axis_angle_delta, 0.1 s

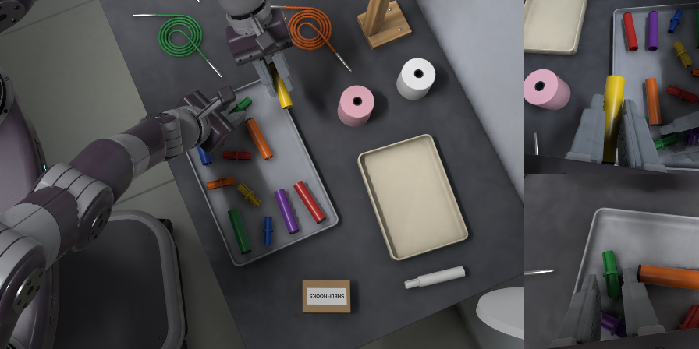R 418 224 36, 52 37 -77, 58 -82 0, 24. L 503 226 140, 26 -59 -77, -96 -13 -23, 18. Base. Camera 413 -212 1370, 3 23 -97, 99 -15 0

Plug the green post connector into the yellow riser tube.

right position: 0.1 0.0 -1.0; rotation: 0.92 -0.29 0.27 0.1
left position: 0.0 0.0 0.0; gripper: 0.0
